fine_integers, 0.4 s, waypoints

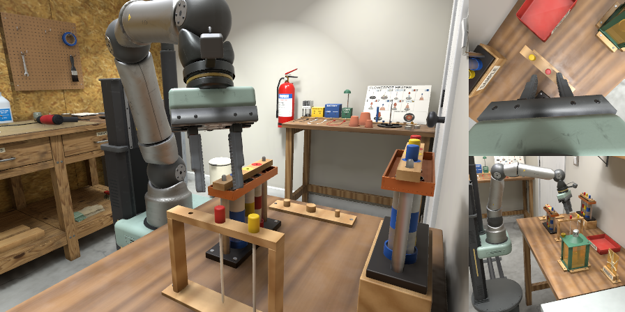R 472 -322 187, 25 -24 -94, -70 -72 0, 38. Camera 691 -622 312, -53 81 -24, 84 54 -2
47152,-32167,18741,27553,-11213,4844,3836

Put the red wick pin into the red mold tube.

47549,-32905,18341,27444,-11229,4907,3836
